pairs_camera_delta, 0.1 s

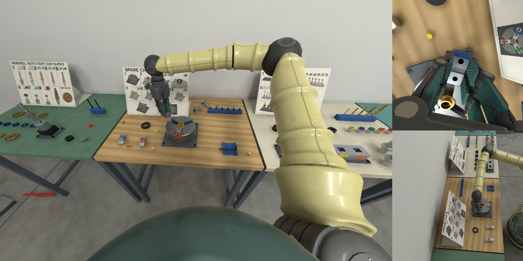R -177 -116 730, 1 71 71, 63 -56 54, 22. Base. Head -15 45. Camera 1424, 0 -71 -71

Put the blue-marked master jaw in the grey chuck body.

position x=-11 y=+16 z=+13 rotation rx=+0.0 ry=-3.9 rz=-3.2 grip=-12 | base forward=+0 left=+0 turn_left=+0.0 | head pan=+0.1 tilt=+0.0
